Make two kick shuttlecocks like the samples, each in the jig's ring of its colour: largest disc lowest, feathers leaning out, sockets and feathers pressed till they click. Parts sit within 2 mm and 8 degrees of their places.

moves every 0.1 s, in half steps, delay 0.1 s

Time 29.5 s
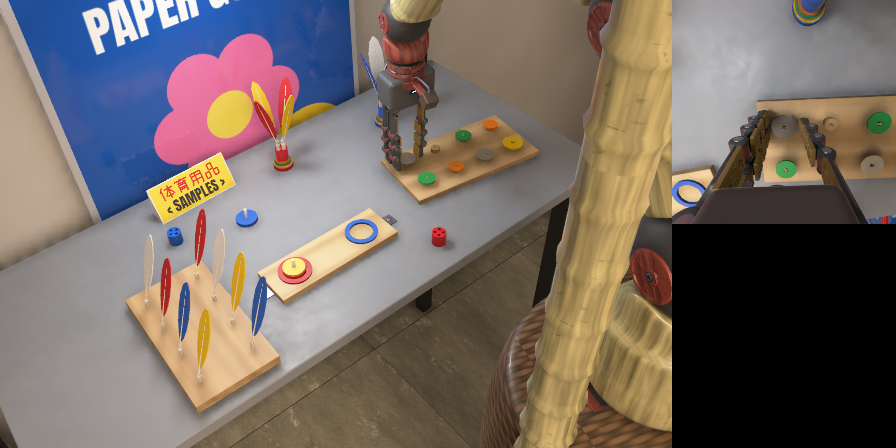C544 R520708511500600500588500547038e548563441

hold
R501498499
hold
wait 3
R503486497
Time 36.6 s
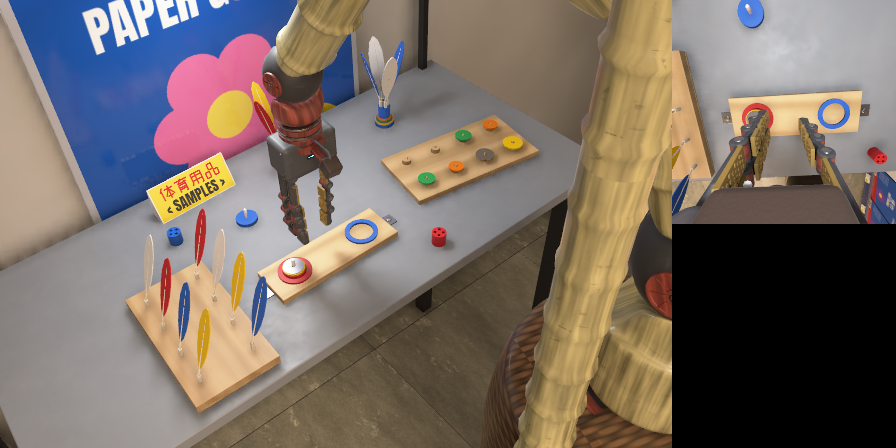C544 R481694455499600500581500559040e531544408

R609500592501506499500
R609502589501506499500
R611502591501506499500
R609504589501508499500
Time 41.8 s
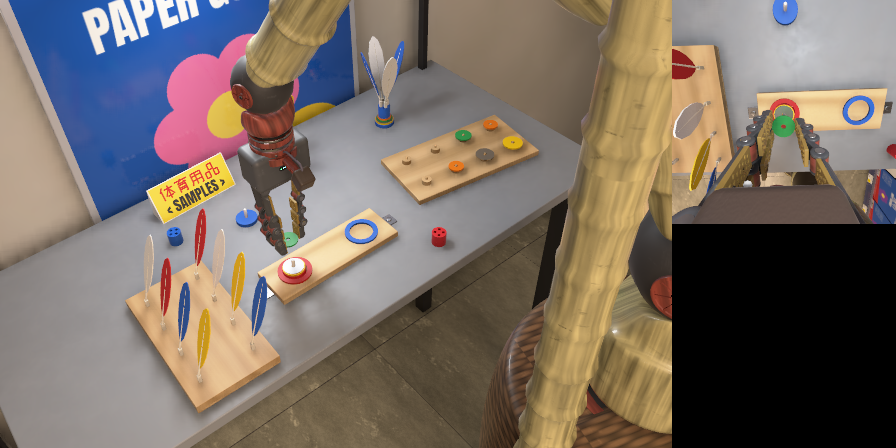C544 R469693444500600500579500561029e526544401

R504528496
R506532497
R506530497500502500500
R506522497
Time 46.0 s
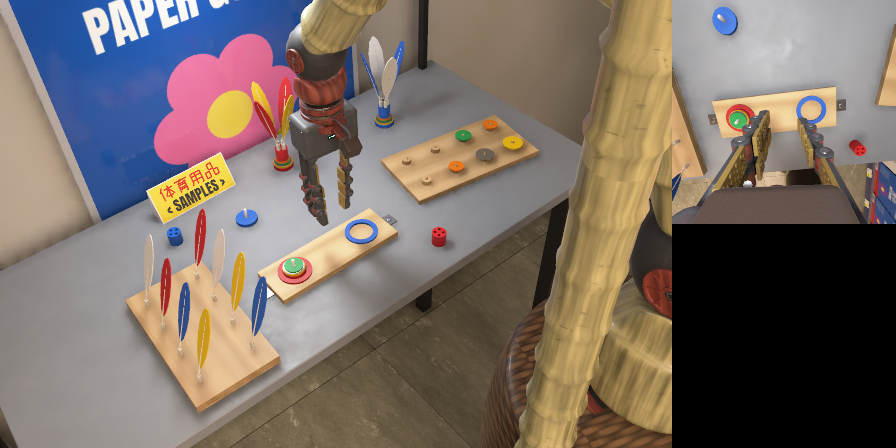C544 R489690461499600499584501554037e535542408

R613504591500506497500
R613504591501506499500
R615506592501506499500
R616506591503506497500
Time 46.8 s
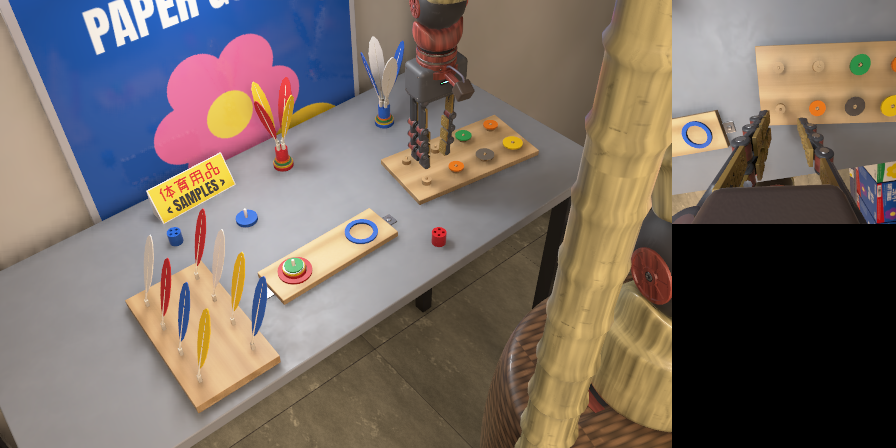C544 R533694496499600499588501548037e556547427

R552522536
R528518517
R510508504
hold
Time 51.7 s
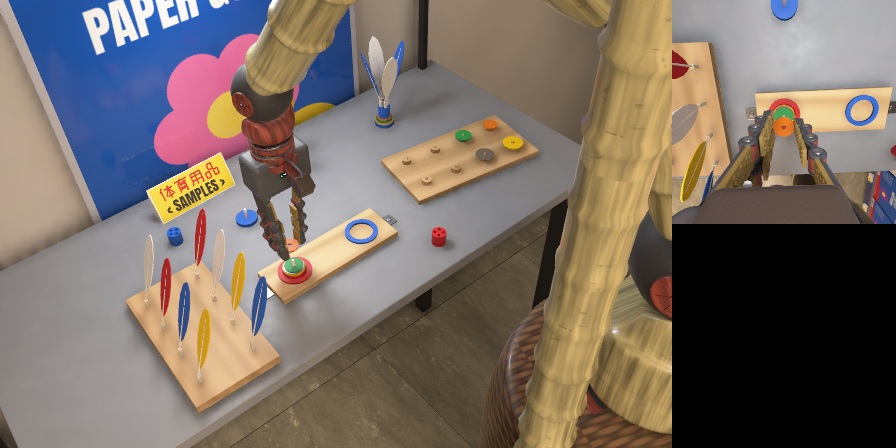C544 R469696444501600500580500560026e525546402

R503526497
R504520499
R503512500
hold
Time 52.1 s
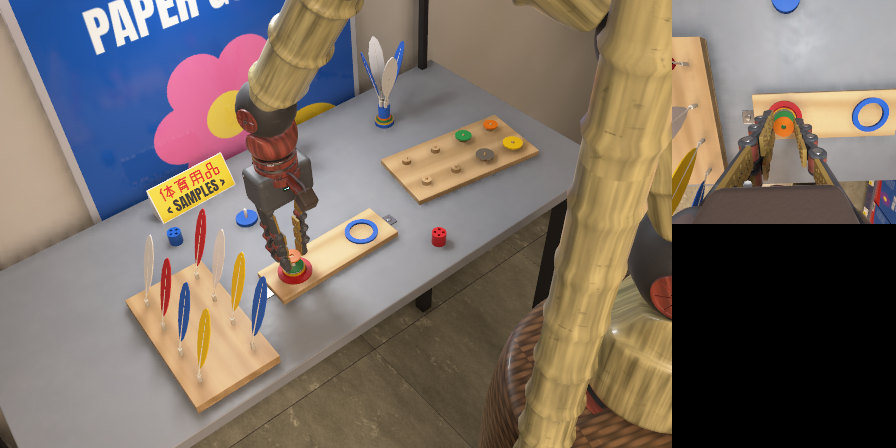C544 R470702444500600500579500561026e522549404

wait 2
R503496497
hold
R503498497
R503500497499502501500
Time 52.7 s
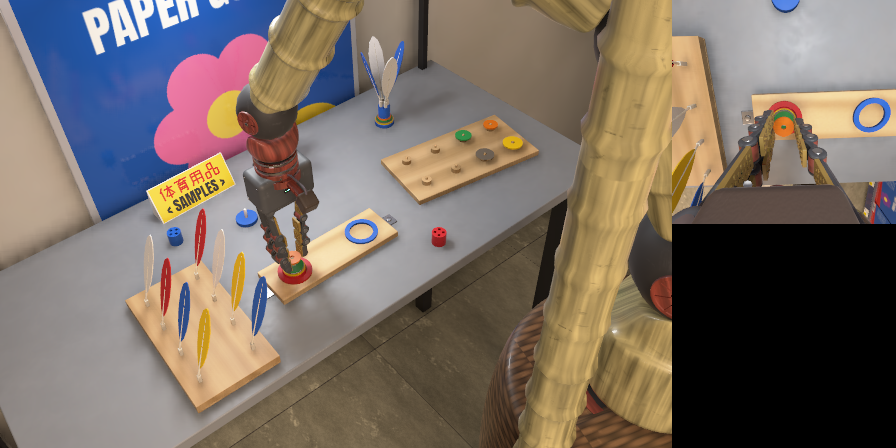C544 R470702443500600500579500561026e522550404

R504504499
R503506500
R503506500
R501504499
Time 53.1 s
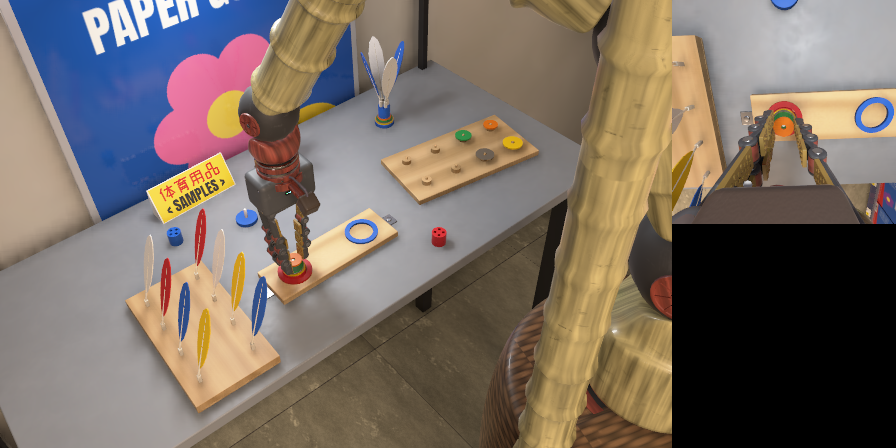C544 R470704443500600500580501560026e522550405

R503506497
R501506499
hold
hold
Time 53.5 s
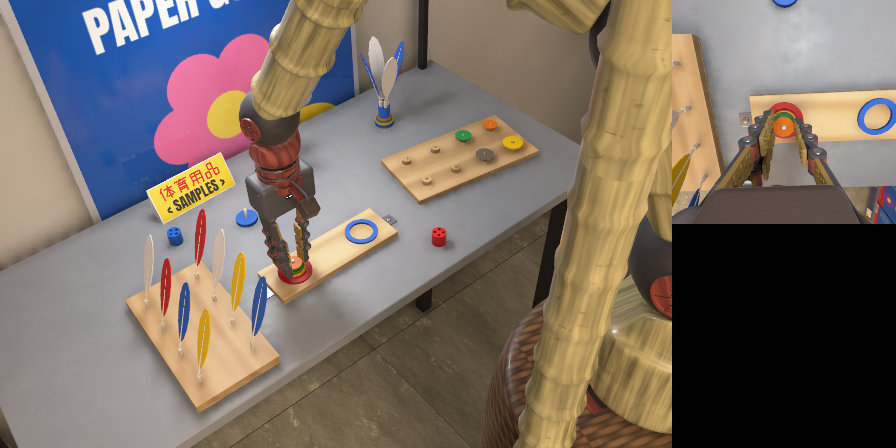C544 R470705443500600500580500560026e521551405

hold
R503496497500500500511
hold
hold
hold
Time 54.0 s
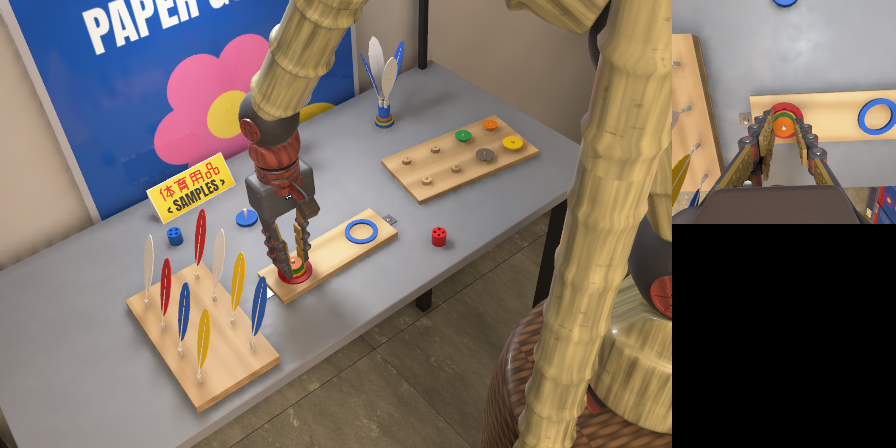C544 R470705443500600500580500560028e521552405

R503496500
hold
hold
hold
R503486497
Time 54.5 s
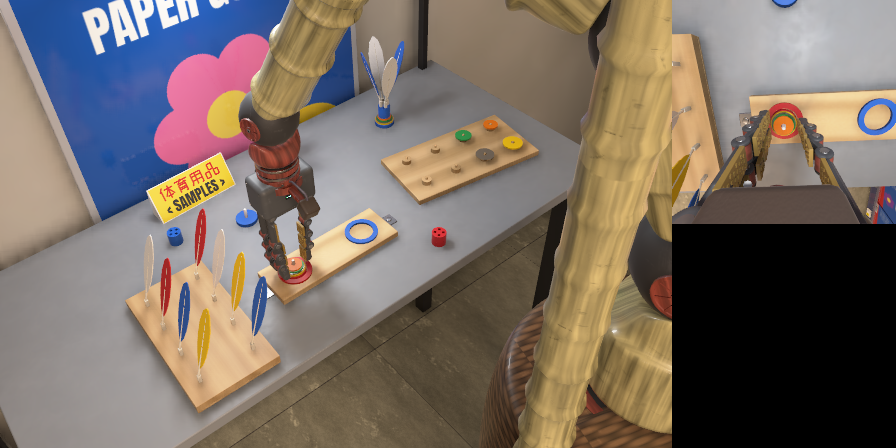C544 R470705443500600500580500560037e521552405

R504474499
R513454502
R528442506
R552436513
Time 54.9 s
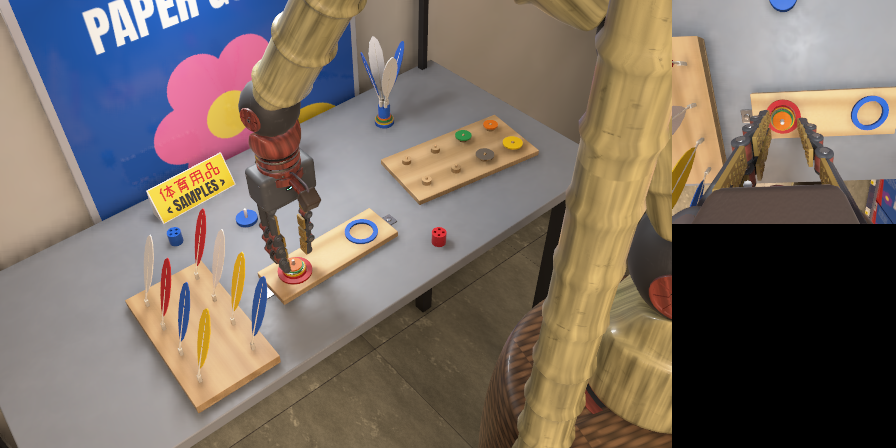C544 R471700444500600500580500560037e523549404

R578444519
R604466527
R624490530
R633508533
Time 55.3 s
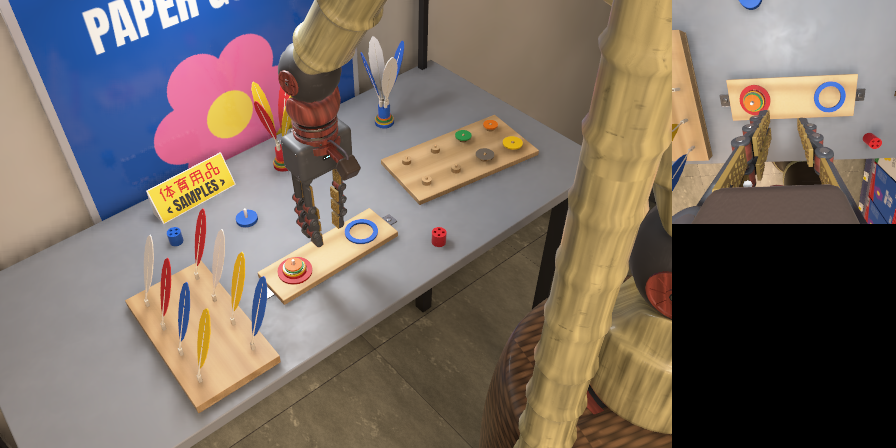C544 R487691448499600500580501560037e535540402

R634518534
R632524536
R627528533
R607528530
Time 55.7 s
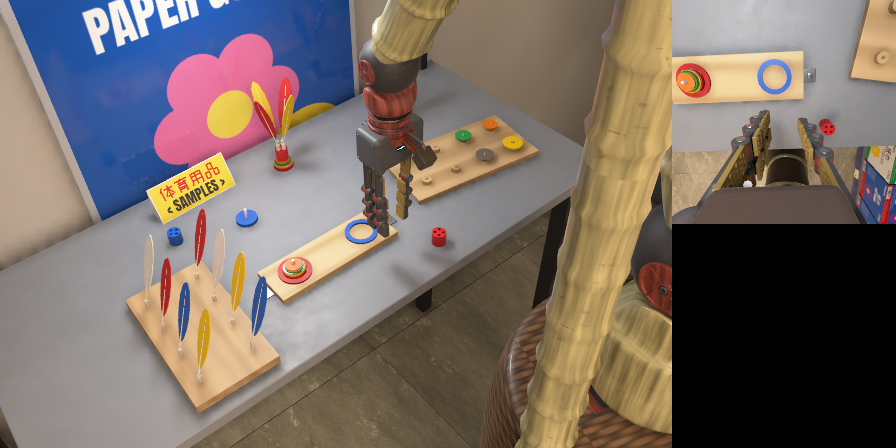C544 R513695455499600499580502560037e547538406

R585528524
R555524516
R530518507
R511508503
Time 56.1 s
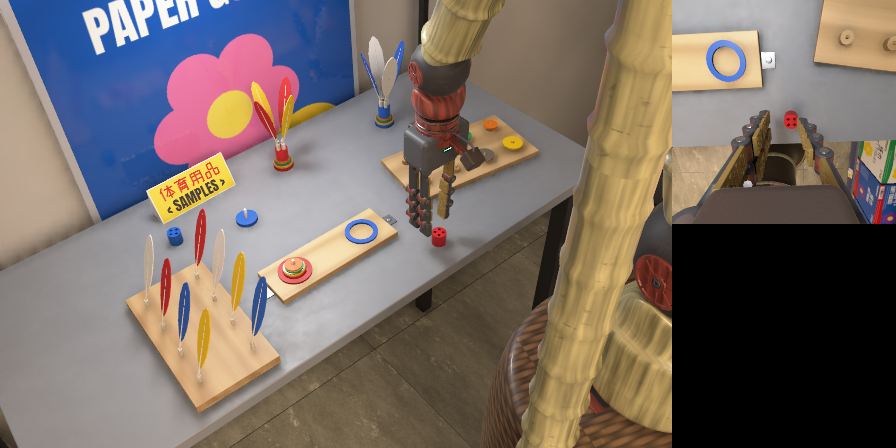C544 R528700460499600499580501560037e553540412

hold
hold
hold
R506502500
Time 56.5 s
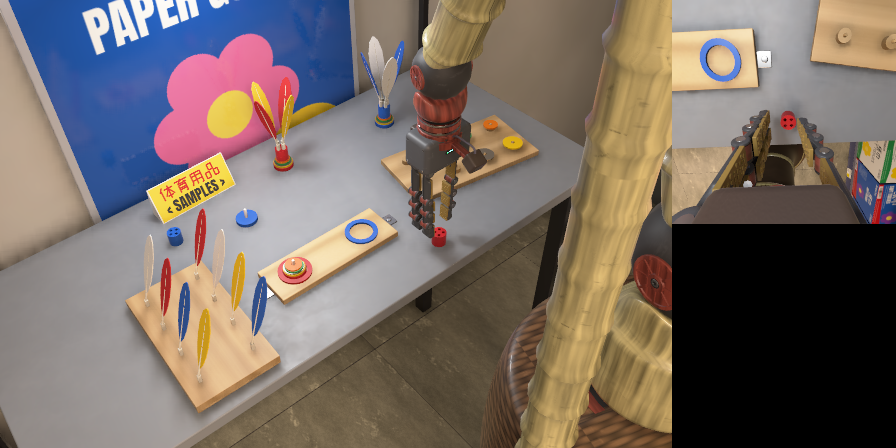C544 R529701460500600500580501560037e553541413

R507508499
R510520499
R510528499501500499500
R510534499
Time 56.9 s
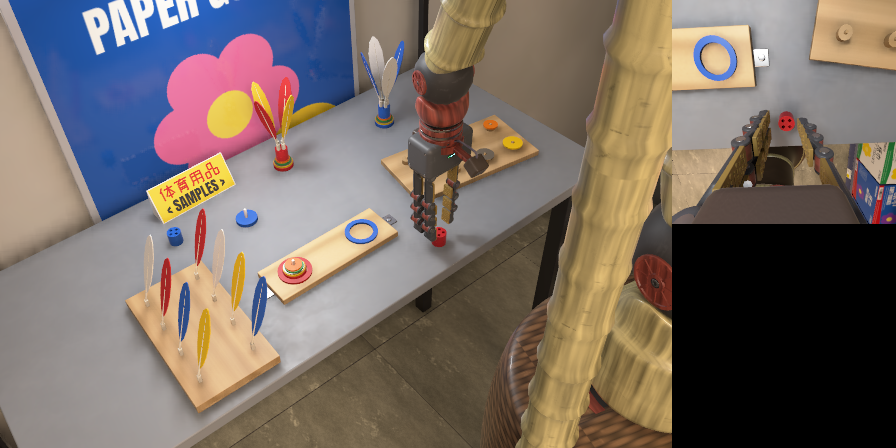C544 R530704460500600500580500560037e553542414

R506532500503500500478
R506524497
R504514499
R504504499
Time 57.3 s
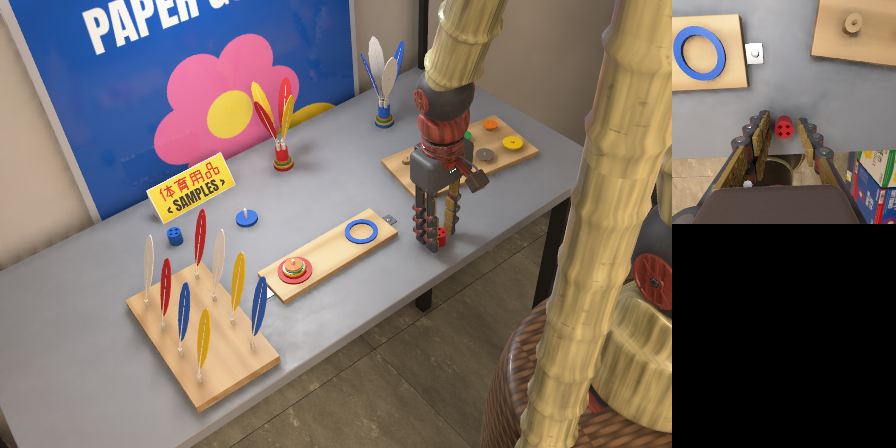C544 R530711460500600501580499560037e551546418

hold
hold
hold
R501488499
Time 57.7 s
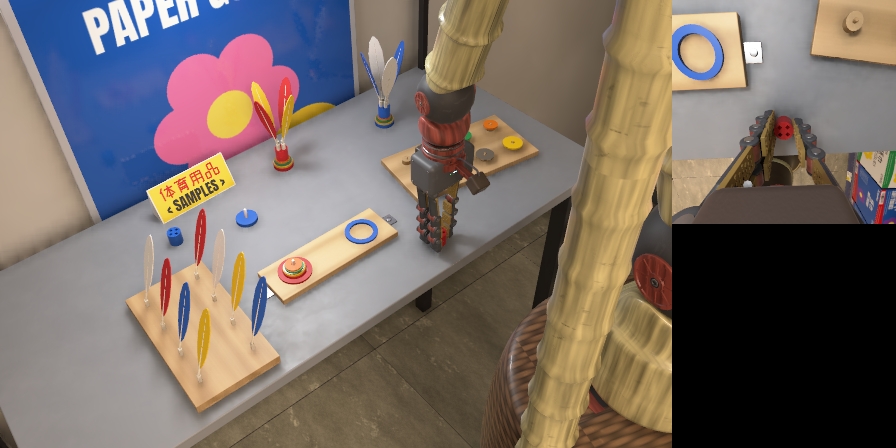C544 R531711460500600501580499560023e551547419

R499474499500498500500
R487452496500494500500
R470436490499490501490
R442428484499484501500
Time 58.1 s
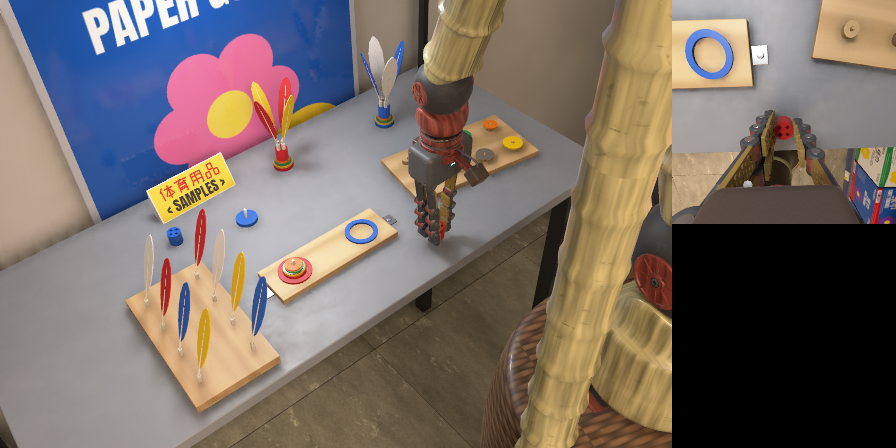C544 R529706459500600501578499562023e552544416

R420432478499474499500
R394448472499466499500
R377464469499460501500
R369478466499456501500
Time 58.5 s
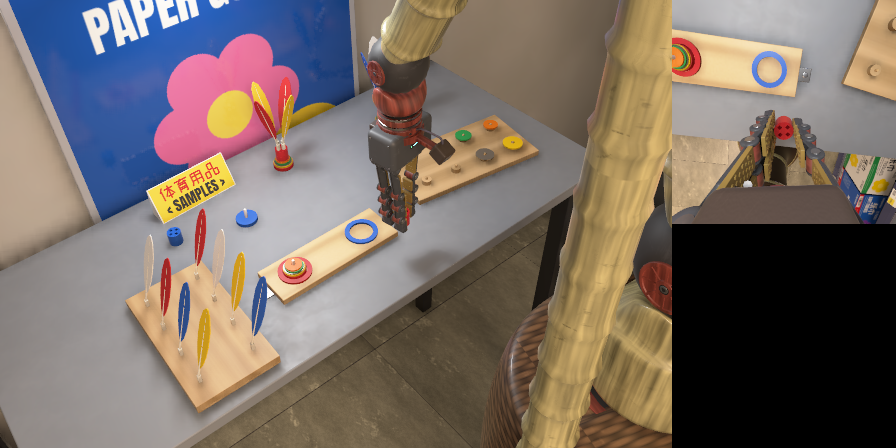C544 R511694455501600501565499576023e548538407

R368484464499454501500
R369490463499452501500
R373492464499450504500
R393498467499454504500
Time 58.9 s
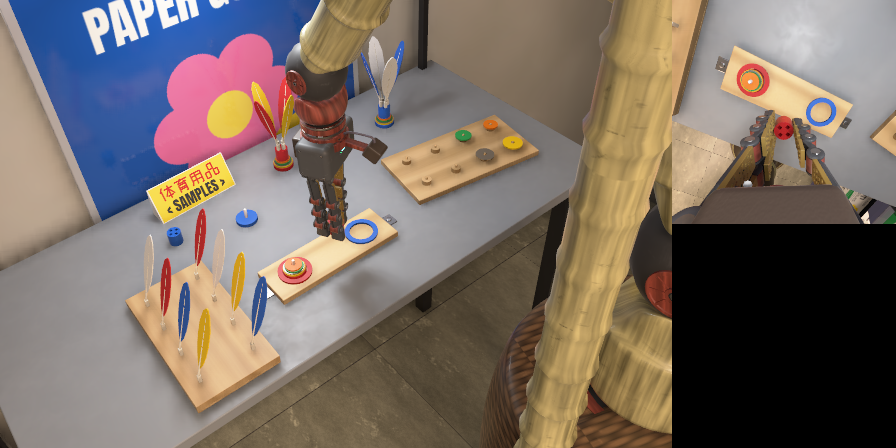C544 R485691448502600501538499593023e536540403

R415504473497462503500
R449508482499474501500
R475508491500484503500
R493504496
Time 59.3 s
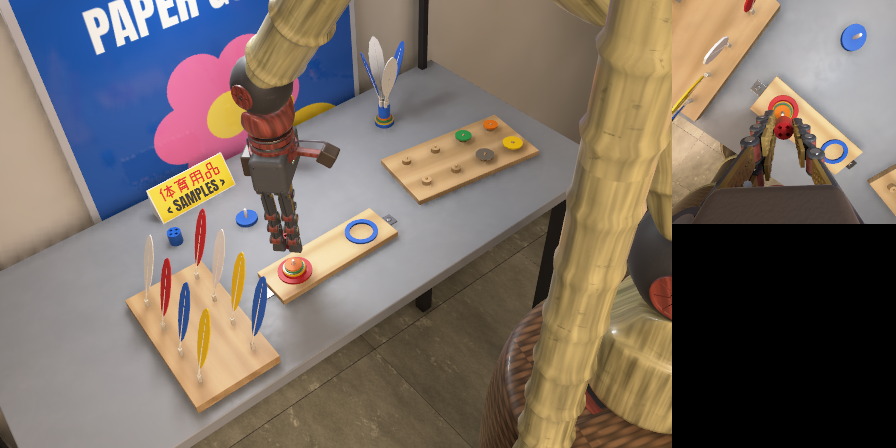C544 R469693443501600500515500599023e526544401

R500500497
hold
hold
R503504500
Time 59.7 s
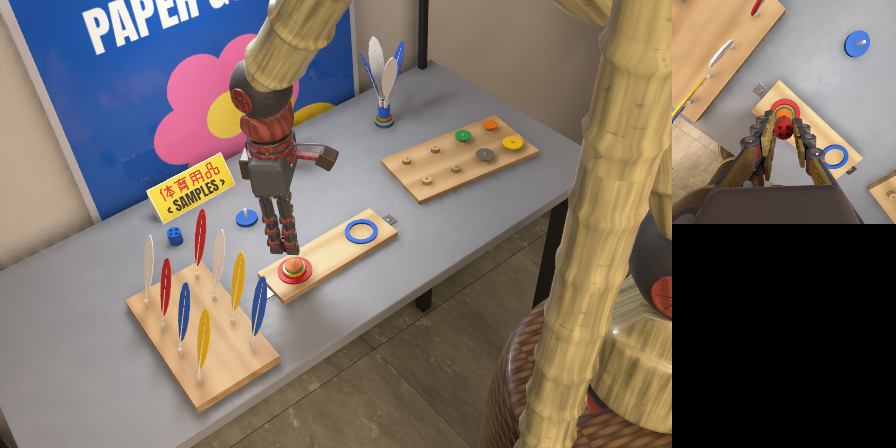C544 R469693443500600500513500599023e525545401

R506512500
R507522499
R507526499
R507524499
